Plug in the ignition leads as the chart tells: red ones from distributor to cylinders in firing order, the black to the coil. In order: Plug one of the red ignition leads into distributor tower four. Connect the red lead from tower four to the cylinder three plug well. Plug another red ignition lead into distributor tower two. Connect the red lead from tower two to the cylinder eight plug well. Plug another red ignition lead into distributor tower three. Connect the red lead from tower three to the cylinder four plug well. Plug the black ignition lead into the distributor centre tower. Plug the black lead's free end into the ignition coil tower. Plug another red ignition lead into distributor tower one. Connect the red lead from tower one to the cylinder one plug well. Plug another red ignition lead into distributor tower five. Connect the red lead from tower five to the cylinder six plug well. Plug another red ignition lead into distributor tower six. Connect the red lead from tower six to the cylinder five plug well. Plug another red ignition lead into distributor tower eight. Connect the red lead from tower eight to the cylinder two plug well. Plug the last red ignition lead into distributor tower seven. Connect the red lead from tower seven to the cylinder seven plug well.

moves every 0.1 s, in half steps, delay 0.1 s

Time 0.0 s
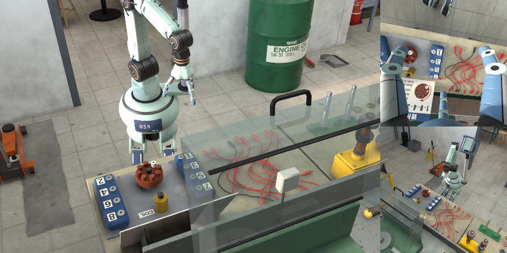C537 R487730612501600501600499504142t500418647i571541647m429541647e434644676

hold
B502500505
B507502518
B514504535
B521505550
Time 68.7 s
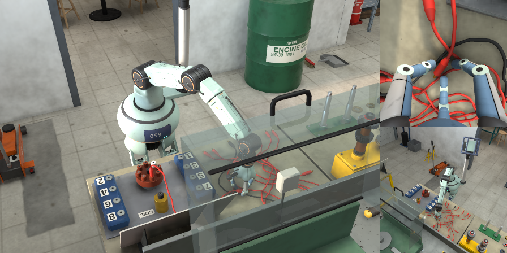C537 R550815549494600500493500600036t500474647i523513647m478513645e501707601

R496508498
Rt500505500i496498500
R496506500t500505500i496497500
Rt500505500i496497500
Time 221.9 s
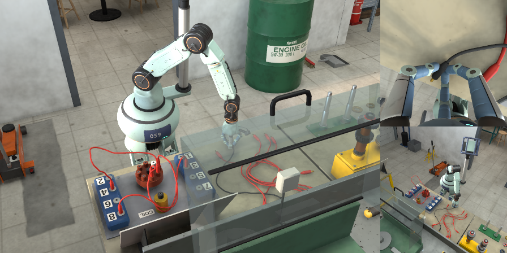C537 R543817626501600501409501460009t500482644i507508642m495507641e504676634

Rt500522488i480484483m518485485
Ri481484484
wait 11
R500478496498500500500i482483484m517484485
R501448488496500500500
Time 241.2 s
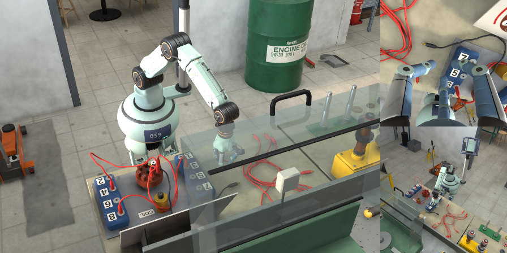C537 R530780551500600501401500484036t500474647i523513647m478513647e481674611

R522572497498524498500
R514552497500518498500
R506528500
hold
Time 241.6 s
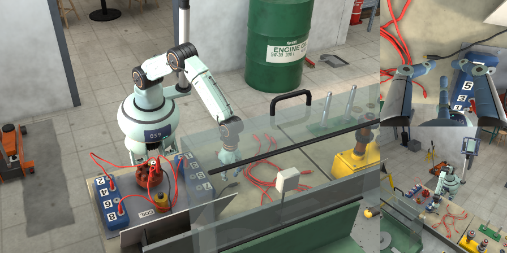C537 R535794551500600501400500501036t500474647i523513647m478513647e487683606

hold
hold
hold
R502506502500510500500t500496500i503502500m496502500
R504512506502518500500
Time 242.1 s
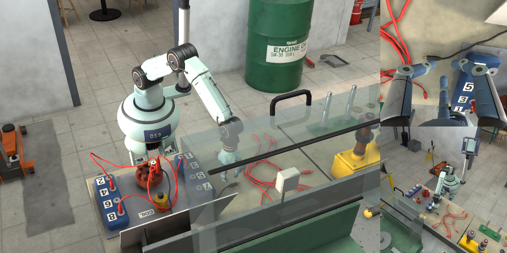C537 R535794551500600500400500501036t500474647i523513647m478513647e488684605

R504518510504524500500
R505522512504530500500
R505524514504534500500
R505524514504534498500
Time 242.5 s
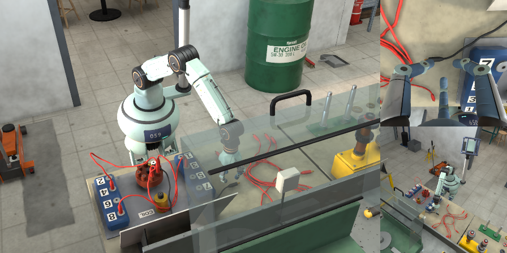C537 R536798552500600502402500519044t500470647i525515647m474515647e489686605

R505524512504534498500
R503524512504532498500
R505524512504532498500
R505524512504534498500
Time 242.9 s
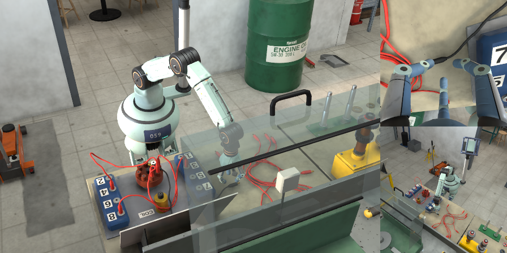C537 R537803555503600505410500543044t500470647i526515647m474515647e490688604

R505524514504532498500
R505526512502528498500
R504534510502520498500
R504538506502512498500
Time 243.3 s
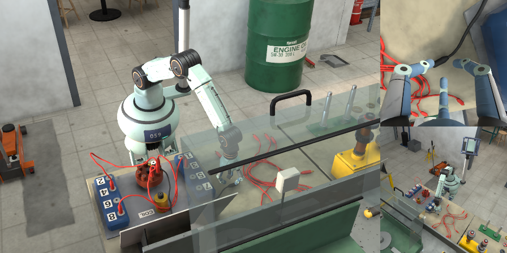C537 R538809558505600507423500564044t500470647i526515647m474515647e491690603

R502532504500506498500
R500524502
R500512502
hold
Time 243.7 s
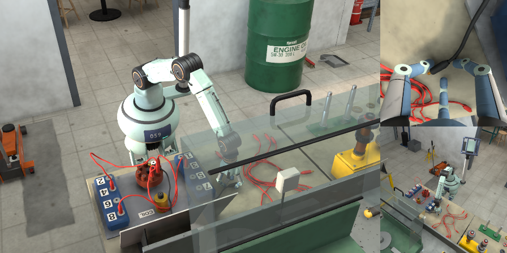C537 R538815559507600507427500568044t500470647i525515646m474515647e492693602

R502508500i501501501
hold
Rt500505500i498499501m504497500
R502504502
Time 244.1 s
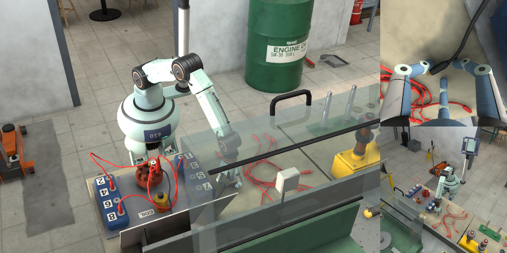C537 R538816559506600506427500568043t500470647i525515645m474515647e492693602

R502502502t500505500m505497500
R502502500t500505500i497498501m505497500
Rt500505500m505497500
Rt500501500i497498501m505497500
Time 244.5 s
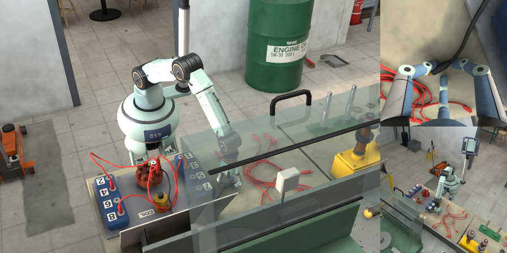C537 R538816559507600507427500568033t500476647i523513646m479512647e492693602

Rt500499500i497498501m505497500
Ri496498501m505497500
Ri496497501m505497500
Ri496497500m505497500
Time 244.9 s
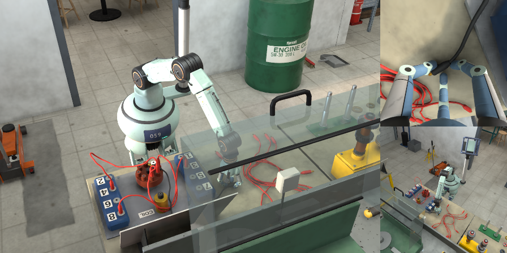C537 R538815559507600507427500568027t500476647i519512647m485509647e492693602

Ri495497500m505497500
Ri495497500m505497500
Rm505497500
Ri496497500m505497500
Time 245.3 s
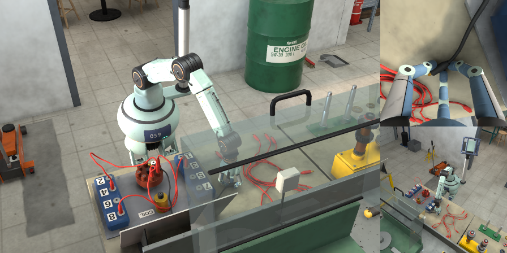C537 R538816559507600507427500568020t500475647i515509647m490505647e492693602

Ri495497500m506497500
Ri495497500m502499499
Ri495497500
Rt500507498i494496497m508495495
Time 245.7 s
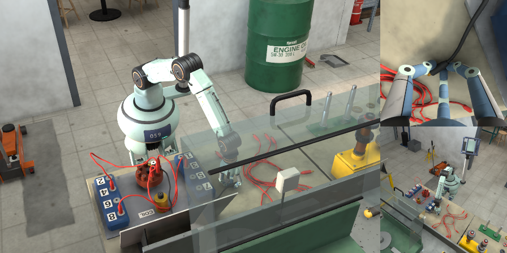C537 R538816559507600507427500568015t500475647i512507647m494504648e492693602

Rt500518492i483489488m520488486
Rt500527486i474484478m529483475
Rt500529484i473483476m529482473
Ri473484477m527482475
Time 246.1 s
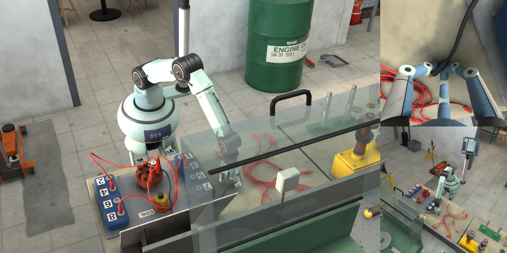C537 R539816559507600507427500568008t500477646i508505645m498503645e492693602

Rt500527485
R500496500
R498474500500498500500m525481475
R496446498500492502500
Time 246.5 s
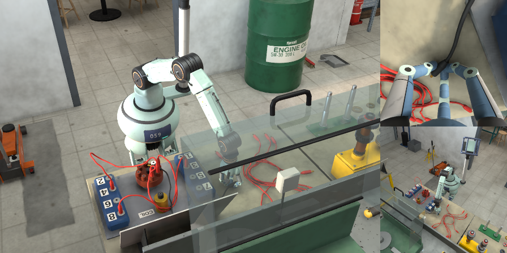C537 R538815559507600507427500568007t500477646i508504645m499503645e492693602

R490420496500476502500
R486402495498458502500
R482406495498450502500m525481476
R480420495498448502500
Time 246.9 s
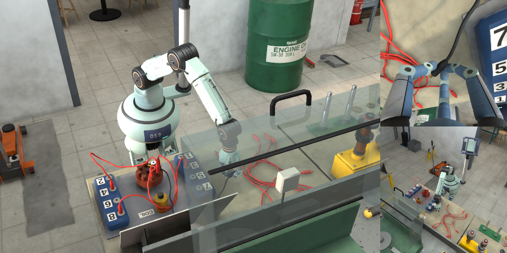C537 R536797558505600507413501550007t500477646i508504645m499503645e488684606

R480430493498448502500
R482430493498448502500
R482432495498448502500m524480476
R482432495498448500500
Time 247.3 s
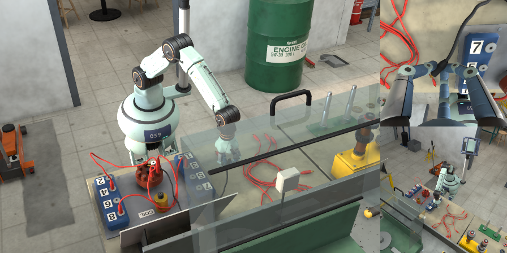C537 R532781557501600506401500512007t500477646i508504645m499503645e483675610

R482430493498448500500
R480432493496448500500
R480432493496448500500m523480477
R482432495498448500500
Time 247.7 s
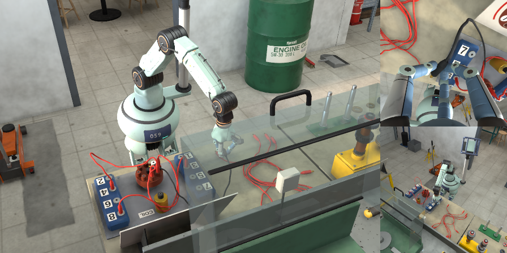C537 R527765556500600503404500472007t500477646i508504645m498502645e478669615

R482432495498448500500
R482430495498448500500
R480422495496448496500
R478412495492450492500
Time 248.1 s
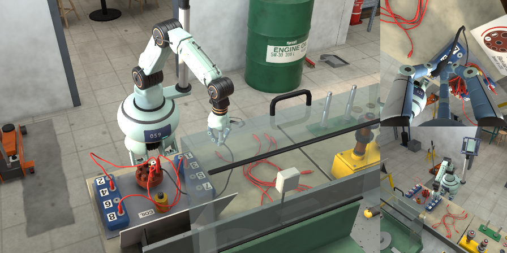C537 R523750554500600501423500436007t500477646i508504645m498502645e473663620

R474398495487454485500m522479478
R472386495483458477500
R470378495481466471500
R472376497480474465500
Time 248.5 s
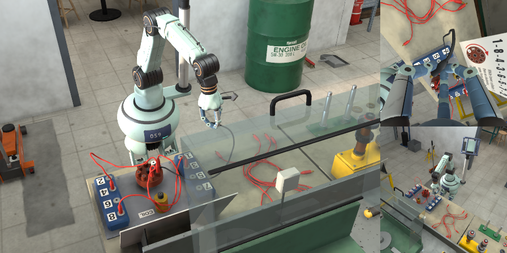C537 R518726553515598491448500414007t500477646i508504645m498502645e463654630

R472374495480478461500
R472376495482478461500
R472378495484478461500
R472378495486480459500
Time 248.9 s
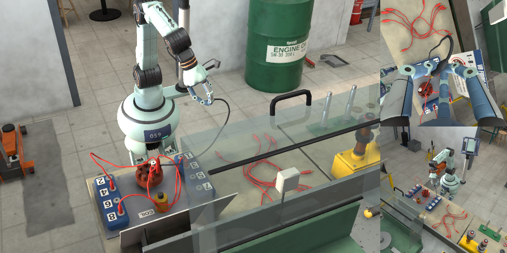C537 R512698552545587483464500407007t500477646i508504645m498502645e452648642

R472378493488480457500t501528484m521478478
R472378493488480457500
R474380491490480456500
R476380491492478456500
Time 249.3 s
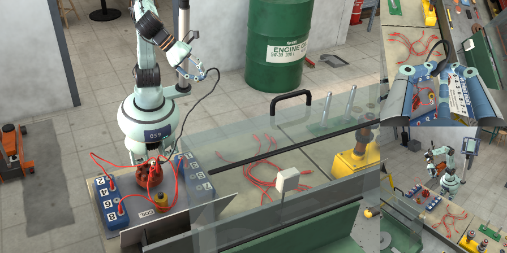C537 R506670551573566484479500402007t500477646i508504644m498502645e448647645

R478390491494480458500
R480404491498482460500
R486424493501486468500
R490446494499490478500t501528484m520478479
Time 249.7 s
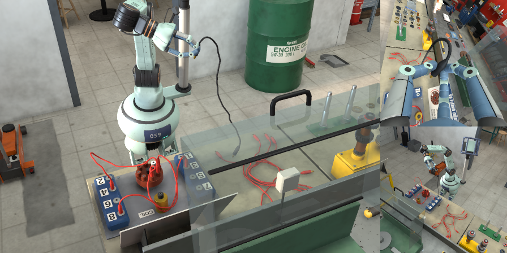C537 R502645549591541493493499400007t500477646i508504644m498502645e446649636

R496472498499494488500
hold
hold
R500502498502500498500
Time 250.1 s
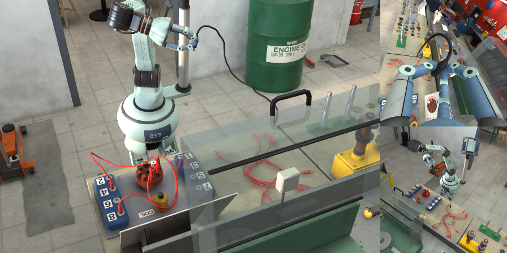C537 R501640549594535496496499400007t500477646i508504644m498502645e445651632

hold
hold
Rt501528484m519477480
hold
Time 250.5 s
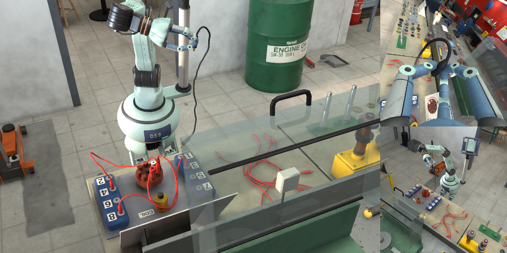C537 R501640549594534496496500400007t500477646i508504644m498502645e444651632

hold
hold
hold
hold
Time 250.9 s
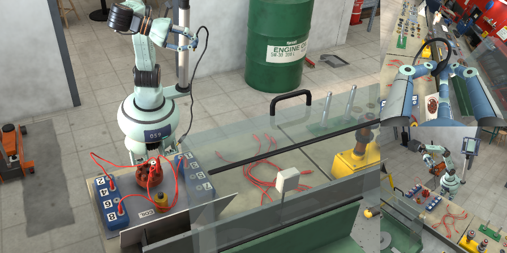C537 R501640549594534496496500400007t500477646i508504644m498502645e444651632

hold
Rt501529483m519477480
hold
hold
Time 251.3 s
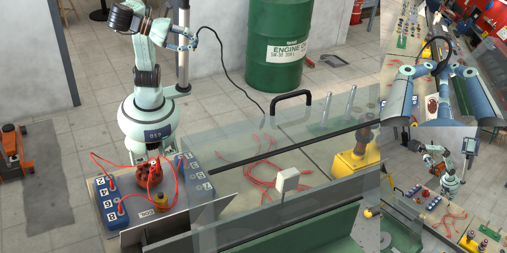C537 R501640549594534496496500400007t500477646i508504644m498502645e444651632

R524510509500498500500
R551522518500496502500
R579534528500494504500
R596548536500494504500t501529483m518477481
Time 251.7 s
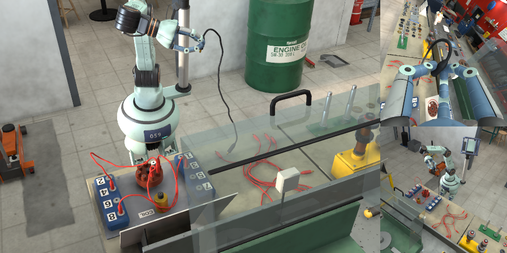C537 R508643552594535498498500400007t500477646i508504644m498502645e446650634

R596564538500494504500
R586576536500494504500
R568594531500496504500
R547608524500500504500
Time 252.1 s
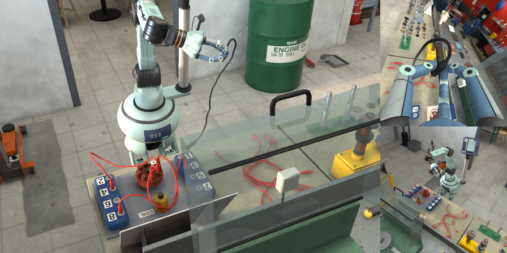C537 R529658560593537503503500400007t500477646i507504644m497502646e450648641

R525618519498502504500
R509622514500502506500
R496620508500502506500
R488624507500504506500
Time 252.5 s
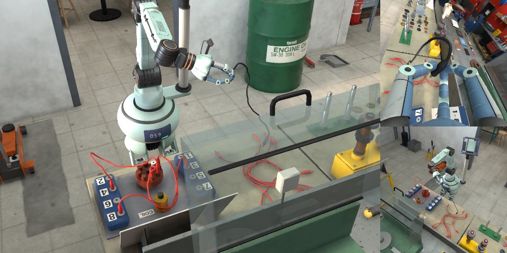C537 R533685563592540501501500400007t500477646i507504644m497502646e450647644

R474620507500506506500t501529483m517477482
R458612506500506508500t501529483
R436602505500506508500t501529483
R418590502500508508500t501529483
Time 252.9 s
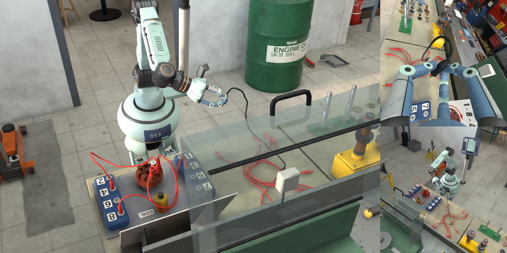C537 R526711564590544497497500400007t500477646i507504644m497502646e450647643

R404574500500508508500t501529483
R396560501502506508500t501529483
R390554499502506510500t501529483
R386550497502508510500t501529483m517477482
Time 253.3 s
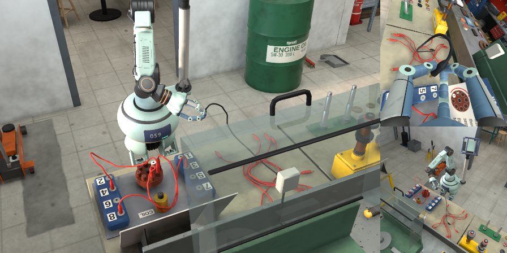C537 R504727564587548492491500400007t500477646i507504644m497502646e448648641

R386548497500508508500t501529483
R386548499500508508500t501529483m516476482
R386550499502508508500t501529482
R386550497502508508500t501529483
